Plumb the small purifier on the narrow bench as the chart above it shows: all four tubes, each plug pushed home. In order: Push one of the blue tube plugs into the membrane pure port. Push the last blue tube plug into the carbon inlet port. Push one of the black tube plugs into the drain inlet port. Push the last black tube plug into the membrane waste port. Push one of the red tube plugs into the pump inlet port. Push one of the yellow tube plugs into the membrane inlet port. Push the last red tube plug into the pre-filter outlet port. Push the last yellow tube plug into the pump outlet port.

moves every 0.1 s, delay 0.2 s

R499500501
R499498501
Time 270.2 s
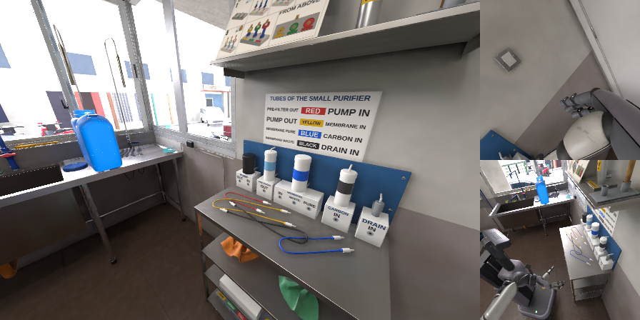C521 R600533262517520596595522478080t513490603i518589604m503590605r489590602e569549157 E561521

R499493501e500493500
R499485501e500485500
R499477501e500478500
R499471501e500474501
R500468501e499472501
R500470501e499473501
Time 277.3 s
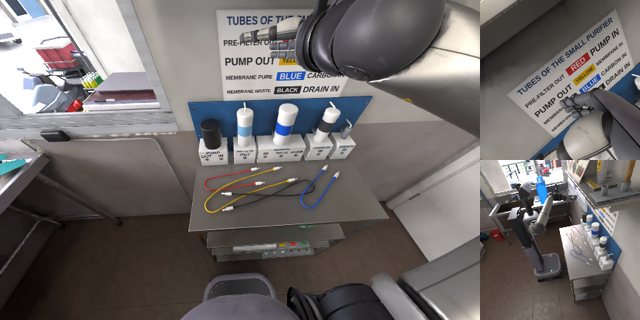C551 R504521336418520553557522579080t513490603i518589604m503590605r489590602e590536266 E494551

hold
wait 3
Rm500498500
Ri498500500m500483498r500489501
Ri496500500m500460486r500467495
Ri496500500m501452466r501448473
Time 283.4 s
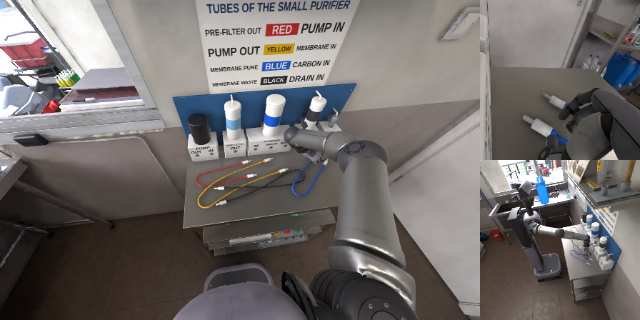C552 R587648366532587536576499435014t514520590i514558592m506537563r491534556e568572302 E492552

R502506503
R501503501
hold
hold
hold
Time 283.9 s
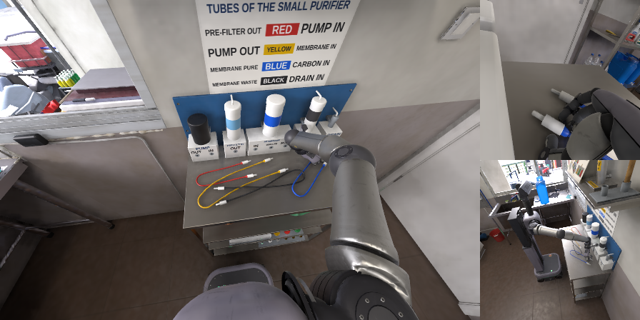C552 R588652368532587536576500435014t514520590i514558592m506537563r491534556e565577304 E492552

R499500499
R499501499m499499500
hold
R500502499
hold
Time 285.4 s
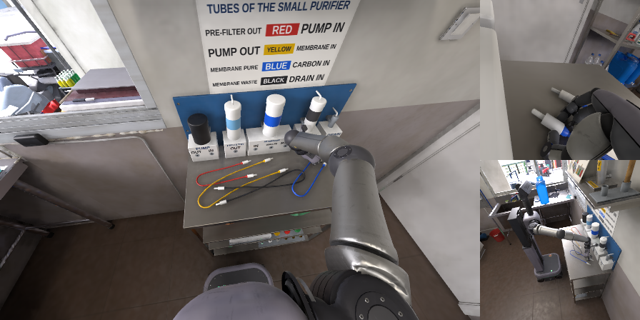C552 R588653368532587537576500435005t515526590i515550592m506537562r491534556e565577304 E492552

Rt502513494i503487492m500500497r500500497
Rt502518490i504483488
R500501499i504484490m500500497
Rt502517491m500500497r500500498
Rt502515493i503486492r500500498
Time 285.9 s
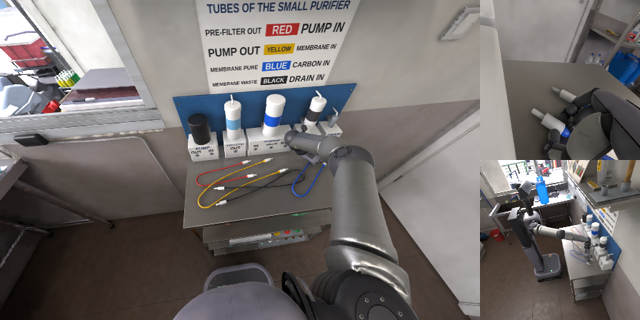C552 R588653368532587537576500435002t515527589i516547590m506537559r491534553e565577304 E492552

Rt502517491i504484490m500500497r500500498
Rr500500498
Rt502518491m500500498r500500498
Rm500500498r500501498
R499498499
R500495498
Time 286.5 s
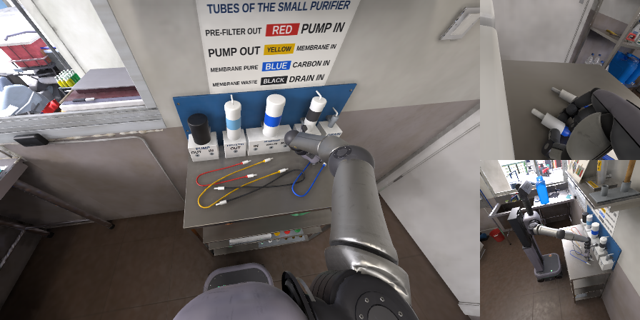C552 R588653368532587537576500435002t515528590i516547591m506537555r491534550e565577304 E492552

R500490497500499500500m500501499r500501498
R499480498500497500500t502513493i503487492
R495470499499494499500t501509496i502491495m500501499
R487465497498488498500t501508497i502491496r500501499
R479465494496483497500
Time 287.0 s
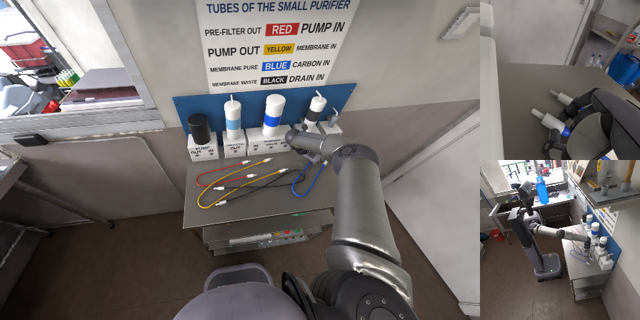C552 R588649367531588537577500436002t515528590i515547591m506538553r491535547e568572302 E492552

R473471491496479496500
R470479490496478495500t501510495i500489493
R468487489496477495500t502512494i501488492
R468492489497477495500t502514493i500486490
R467496490497478496500t503516493i500485490
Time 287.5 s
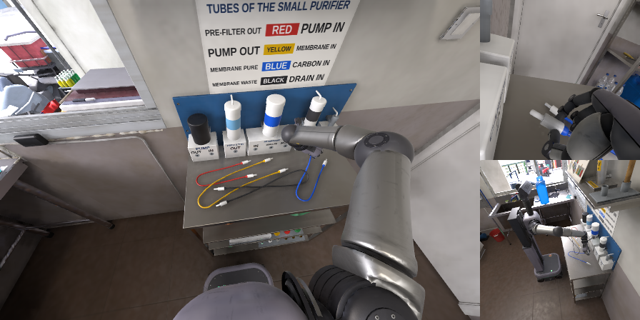C552 R578637365525588540591492460003t514527590i519547592m506538552r491536546e572560299 E492552

R467499491498478495500t503517491i504484489
R467503493498478495500t502516492i503485490
R468507496498478495500t502514493i503486491
R472514500498480496500t502512494i503488492
R478518505499484496500t502508497i502491495
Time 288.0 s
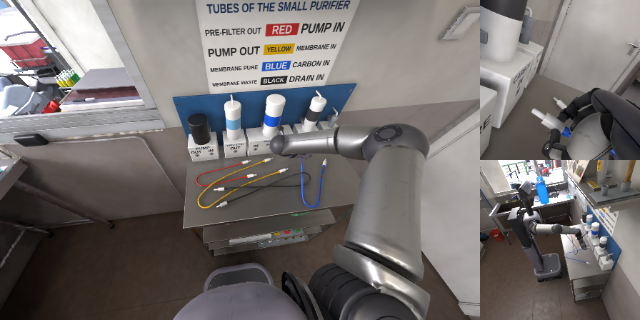C552 R564636361517588544599484494002t515528590i515547592m506538552r491536546e570556299 E492552

R486518507500489498500
R493514507500494499500t501508497
hold
R499503501
hold
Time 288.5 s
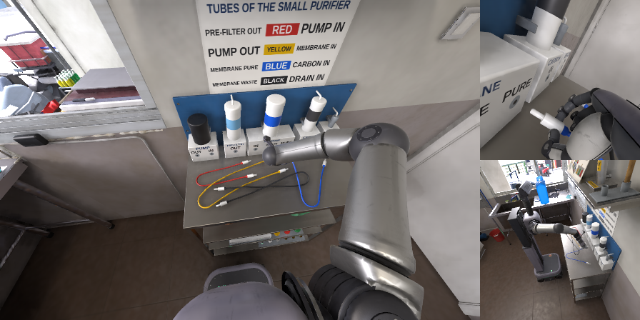C552 R556643363512588546597480513003t515527590i518548592m506538552r491536546e566560301 E492552

hold
hold
hold
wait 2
R500499502499502499500
R500499505498504499500
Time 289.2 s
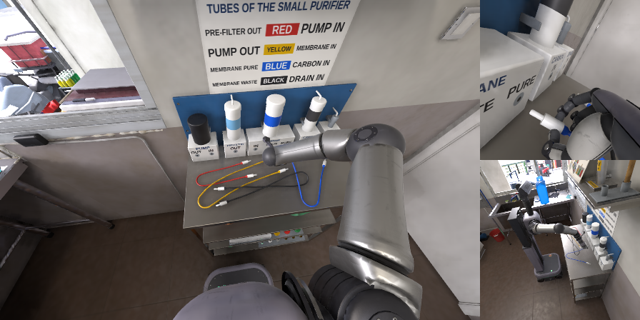C552 R556644364512588546597480513003t515527590i518547592m506538552r491536546e566560302 E492552

R501499509497506499500
R501499511496507499500t502509497
R501499509496507500500
R500499506497505500500
hold
